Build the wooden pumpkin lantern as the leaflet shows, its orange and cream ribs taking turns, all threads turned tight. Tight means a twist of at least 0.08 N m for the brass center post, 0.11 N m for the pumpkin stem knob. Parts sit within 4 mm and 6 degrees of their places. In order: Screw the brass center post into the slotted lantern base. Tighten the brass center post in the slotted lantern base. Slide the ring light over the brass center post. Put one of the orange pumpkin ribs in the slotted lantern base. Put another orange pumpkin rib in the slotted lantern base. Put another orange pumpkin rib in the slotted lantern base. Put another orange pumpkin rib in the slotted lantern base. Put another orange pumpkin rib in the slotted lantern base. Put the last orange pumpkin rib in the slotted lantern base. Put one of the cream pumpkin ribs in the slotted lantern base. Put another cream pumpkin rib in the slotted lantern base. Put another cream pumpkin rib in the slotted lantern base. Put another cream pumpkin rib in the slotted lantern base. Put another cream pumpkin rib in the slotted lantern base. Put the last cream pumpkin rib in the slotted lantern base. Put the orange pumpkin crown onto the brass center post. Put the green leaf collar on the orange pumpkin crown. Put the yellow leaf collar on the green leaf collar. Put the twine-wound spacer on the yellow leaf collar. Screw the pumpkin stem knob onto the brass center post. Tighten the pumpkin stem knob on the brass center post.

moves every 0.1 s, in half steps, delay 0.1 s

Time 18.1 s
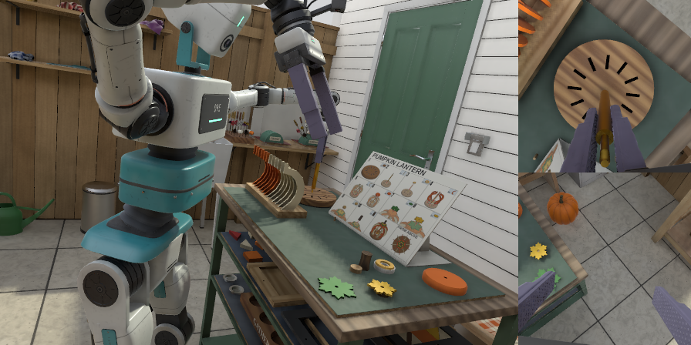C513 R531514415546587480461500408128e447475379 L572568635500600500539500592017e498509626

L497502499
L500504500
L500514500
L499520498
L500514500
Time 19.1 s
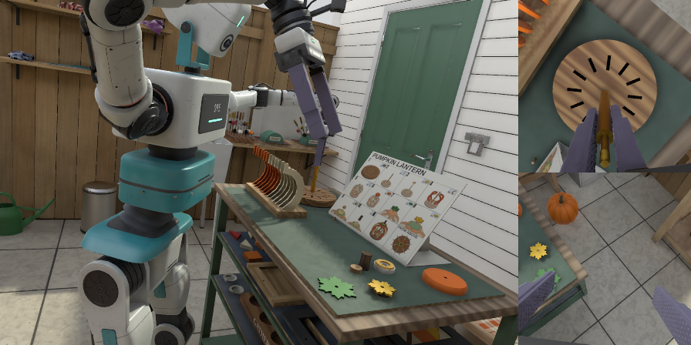C513 R531514415546587480461500408128e447475379 L572572634500600500543500590017e498510626

L501502502500612500500
L500502500500614500500
L500502500500614500500
L500502500500614500500e494498501
L498502501500614500500
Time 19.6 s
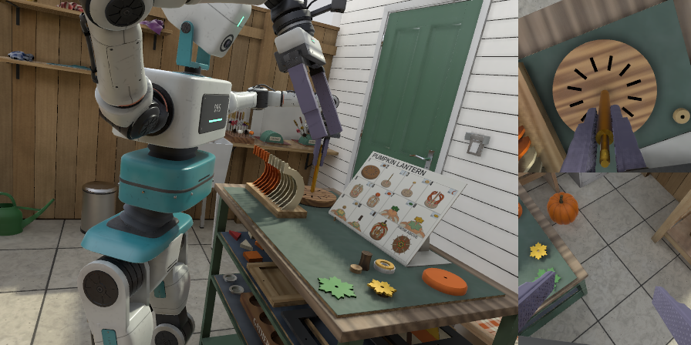C513 R531514415546587480461500408128e447475379 L572572635500600500600500506017e498511626

L498502501500614500500
L498502501500614500500
L498502501500612500500
L498502501500612500500e500496500
L498502501500614500500
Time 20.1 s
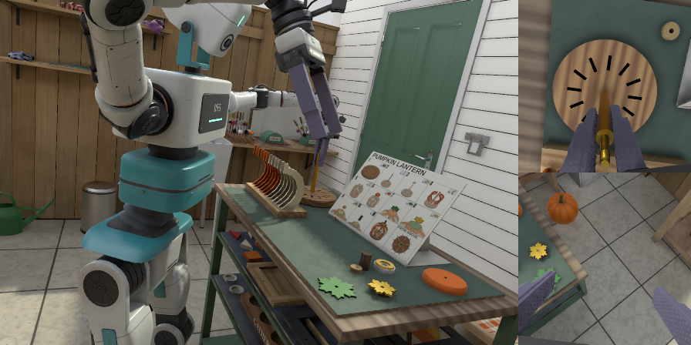C513 R531514415546587480461500408128e447475379 L572572635500600500553500415017e498512626

L498502501500614500500
L499502503500614500500
L499502503500614500500
L499502503500614500500e496500500
L499502503500614500500
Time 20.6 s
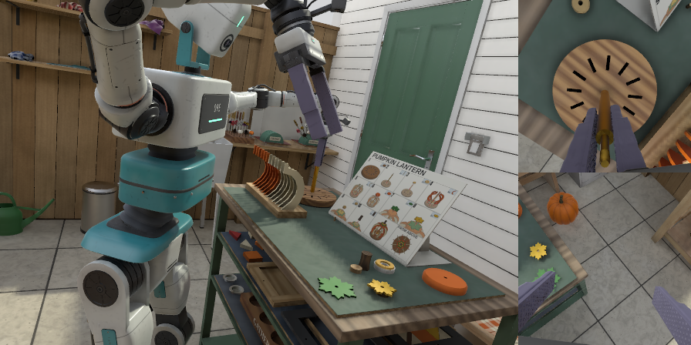C513 R531514415546587481461500408128e447475379 L572572634500600500450500413017e498512626

L499502503500612500500
L499502503500612500500e496498500
L499502503500614500500
L499502503500614500500
L499502503500614500500
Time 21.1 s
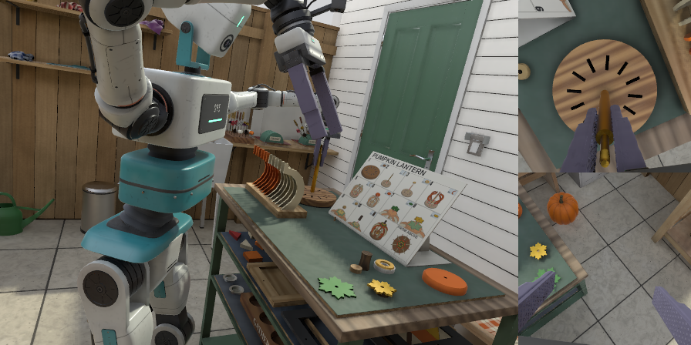C513 R531514415546587481461500408128e447475379 L572572634500600500400500503017e498511626

L499500503500614500500
L499500503500614500500e496496500
L499500503500612500500
L501502502500606500513
L501502502500566500500
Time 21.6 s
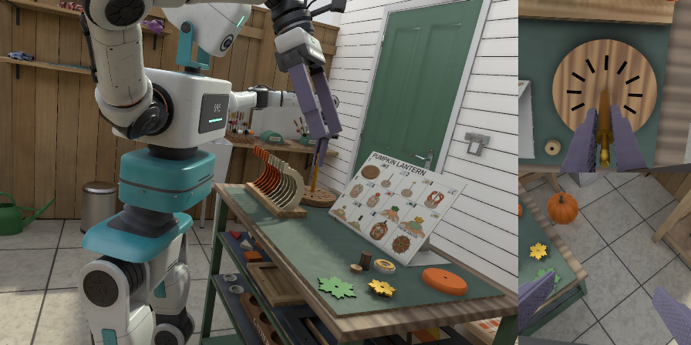C513 R531514415546587480461500408128e447475379 L572572634499600500454500589017e498511626

L501502502500522500500
hold
hold
L500500500500500500500
hold
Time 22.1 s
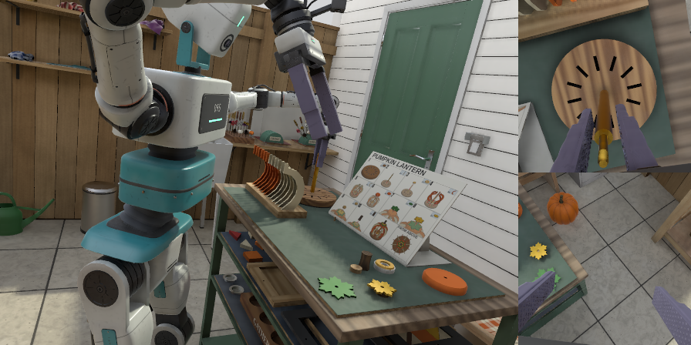C513 R531514415546587480461500408128e447475379 L572572635499600500472500596030e498512626

hold
hold
L500500500500450500500
L502500499500402500500
L502500499500386500500e497496499
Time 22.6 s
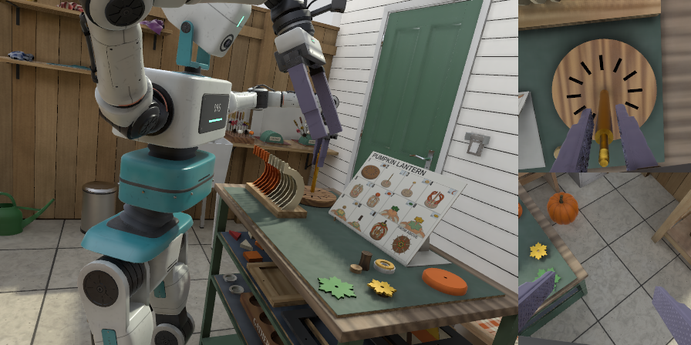C513 R531514415546587480461500408128e447475379 L572572634499600500449500586030e498512626

L502500499500384500500
L500500500500382500500
L500500500500382500500
L501500502500384500500e497494499
L501500502500384500500
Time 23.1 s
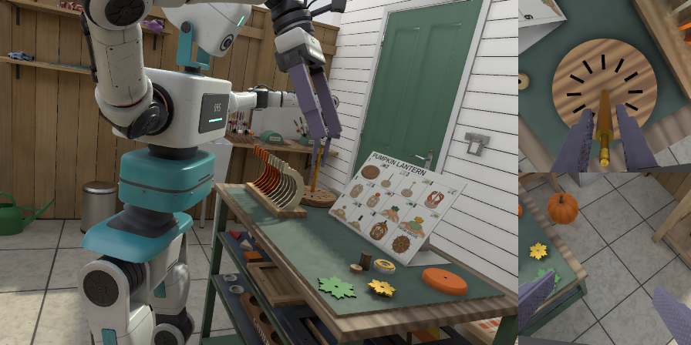C513 R531514415546587480461500408128e447475379 L572572634500600500400500493030e498512626

L500498500500382500500
L500500500500382500500
L501502502500384500500
L499500503500384500500e500496500
L498500501500382500500
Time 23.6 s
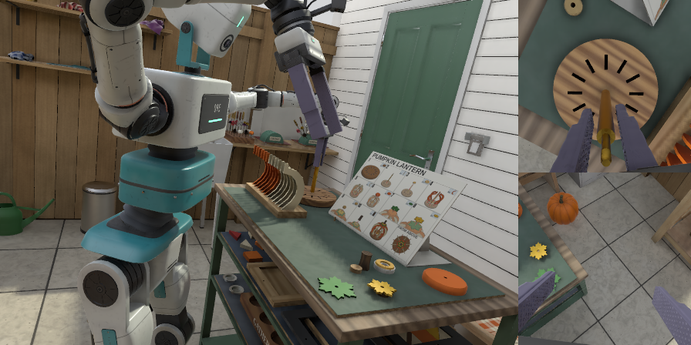C513 R531514415546587480461500408128e447475379 L572572635500600500461500408030e498512626

L499500498500382500500
L498500501498382501500
L498500501499384498500
L498500501500384500500e500498500
L500500500500384500500
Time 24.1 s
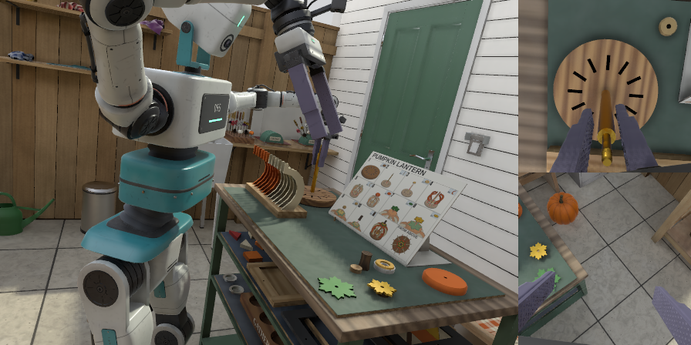C513 R531514415546587480461500408128e447475379 L572572635500600501565500424030e497512627

L502500499499382498500
L499500498499382498500e496498502
L498500501498384501500
L500500500498384501500
L499500498500382500500
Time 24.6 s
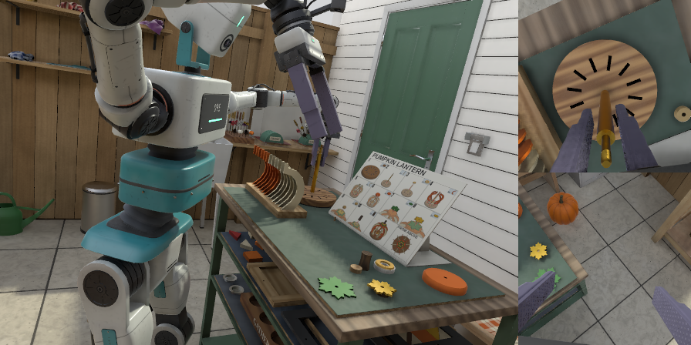C513 R531514415546586480461500408128e447475379 L572572635500600500597500525030e497511627

L499500498500382500500e500496500
L500500500500384500500
L502500499500392500470
L499500498500432500500
L500500500
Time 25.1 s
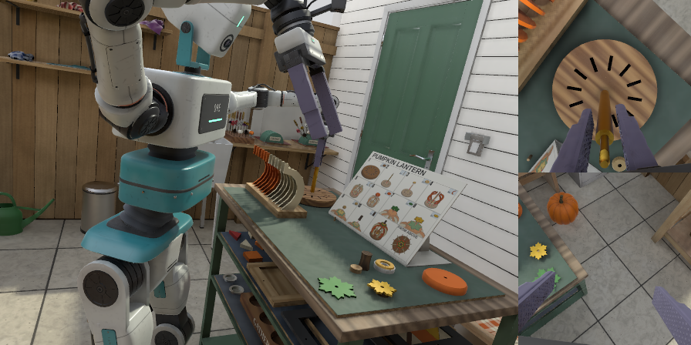C513 R531514415546587480461500408128e447475379 L572572634499600500528500596030e498511626

L500500500500496500500
hold
hold
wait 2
L500500500500550500500
L500500500500600500500e496496500
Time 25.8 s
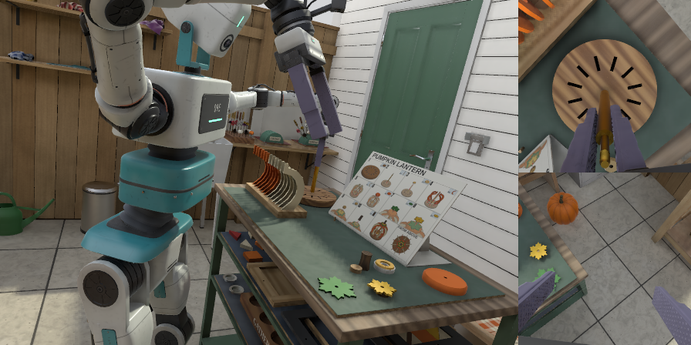C513 R531514415546587480461500408128e447475379 L572572634500600500523500597017e498511626

L501500502500616500500
L500500500500616500500
L500500500500616500500
L500500500500618500500
L498500501500618500500e498498501
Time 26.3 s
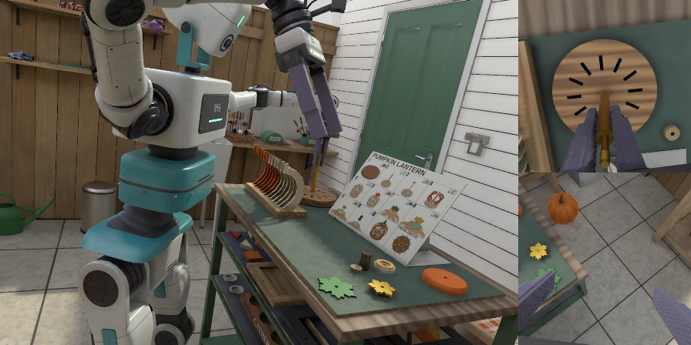C513 R531514415546587480461500408128e447475379 L572572635500600500595500530017e498511626

L498500501500618500500
L500500500500616500500
L498500501500616500500
L498500501500618500500e500498500
L498500501500618500500
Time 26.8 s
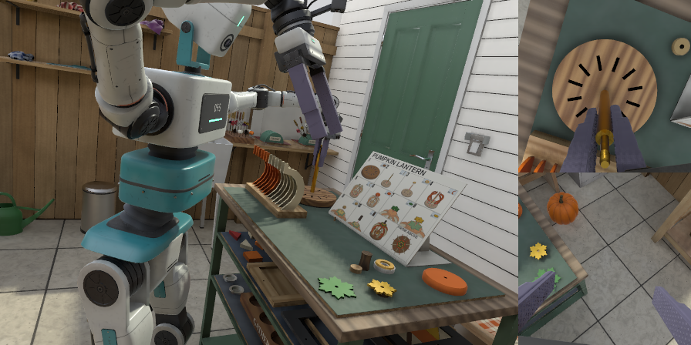C513 R531514415546587480461500408128e447475379 L572572635500600500569500428017e498512626

L498500501500616500500
L498500501500616500500
L499500503500618500500e497496499
L499500503500618500500
L499500503500616500500
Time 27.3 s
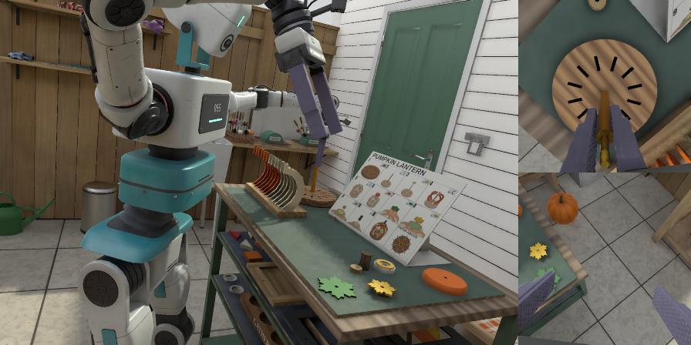C513 R531514415546587480461500408128e447475379 L572572634500600500466500406017e498511626

L499500503500616500500
L499500503500618500500
L499500503500618500500e496498500
L499500503500616500500
L499500503500616500500
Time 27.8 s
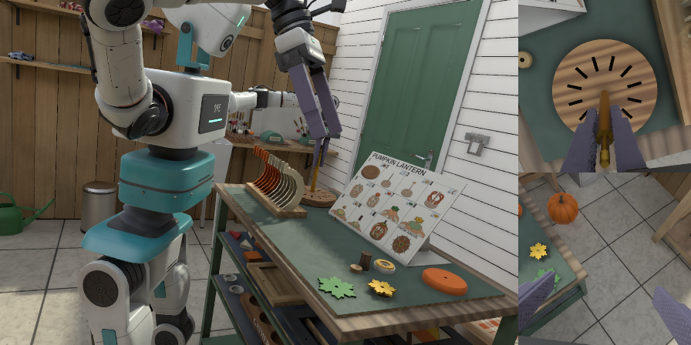C513 R531514415546587480461500408128e447475379 L572572634500600500401500489017e498512626

L499500503500618500500
L499500503500618500500e496496500
L499500503500616500500
L501500502500608500513
L501500502500568500500
